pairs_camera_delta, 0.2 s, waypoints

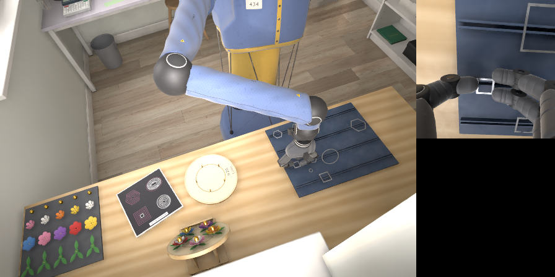R 364 101 1116, 14 51 85, 95 -32 4, 18, tips 0 -22 158, 15 18 159, -15 20 160. Base. Camera 1848, -13 -52 -84

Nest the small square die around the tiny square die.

position x=-8 y=-1 z=-6 grip=-2 thumb thumb_x=+0 thumb_y=+1 thumb_z=+0 index index_x=+0 index_y=+1 index_z=+1 middle middle_x=+0 middle_y=-2 middle_z=+0 | base forward=+0 left=+0 turn_left=+0.0
